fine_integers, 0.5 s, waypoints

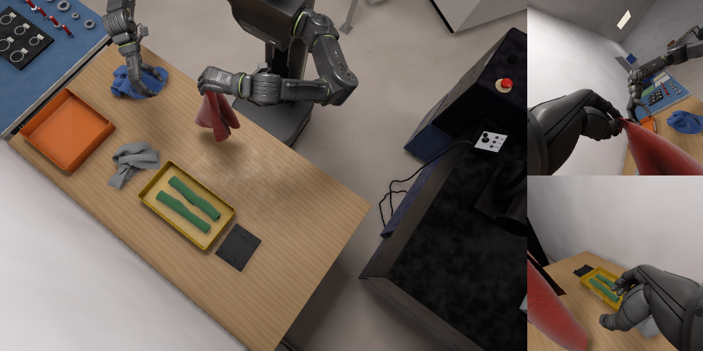R 583 -98 1165, -16 59 -79, 96 26 0, 41, tips 13 13 104, 18 65 105, 3 66 105, -10 66 102, -23 68 92. L 540 92 1286, 15 -55 -82, -21 79 -57, 0, tips 13 -45 101, 19 -50 107, 4 -34 100, -11 -39 102, -23 -40 92. Base. Camera 877 506 2095, -24 -16 -96, -55 84 0
58257,-9787,116477,-15563,-20379,-5328,4055,1257,1256,10423,1780,6537,10520,341,6606,10489,-1027,6585,10186,-2348,6751,9201,53979,9249,128634,-3814,29001,-9123,0,1264,-4467,10063,1921,-5028,10682,425,-3375,9951,-1073,-3873,10197,-2288,-4011,9178,0,0,0

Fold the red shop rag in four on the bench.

59267,-11007,111023,-13525,-18927,-6450,4049,1218,1193,10431,1692,6601,10463,386,6637,10480,-1014,6657,10231,-2350,6755,9199,54035,9179,128623,-3808,29009,-9119,0,1770,-6992,8267,1588,-2441,9436,382,-3468,10045,-1072,-4008,10198,-2292,-4006,9178,-22,-30,0
